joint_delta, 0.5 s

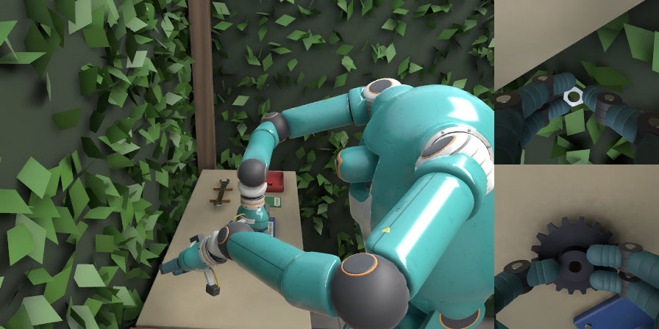R joints 80 30 -73 99 -108 87 -60, 398 2 22, 0 1 -100, 82 -58 -1, 21, tips 0 -22 130, 12 16 131, -12 18 131. L joints 63 69 -67 111 -142 31 121, 569 164 93, 66 -44 -61, 67 71 22, 6, tips 0 13 145, 12 -9 147, -12 -12 146. Torso joints 470. Base. Camera 355 895 652, 6 -92 -39, -100 -6 -1

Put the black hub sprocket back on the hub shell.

R575532565544596573523485t500506497i500496498m500494498 L500500500500500501500494t500492497i500506497m500507497 B500500500
